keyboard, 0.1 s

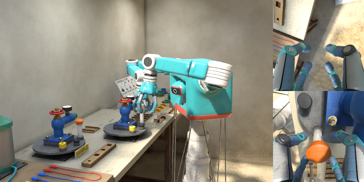R 22 459 1784, -2 100 5, -42 -6 90, 62, tips 0 -37 123, 37 0 123, 0 38 123, -37 0 123. L 36 329 1273, -14 99 -2, 71 12 70, 44, tips 0 29 123, 28 0 123, 0 -28 123, -28 0 123. Base. Camera 605, 0 19 98, 100 2 0

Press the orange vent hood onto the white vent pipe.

L> x1
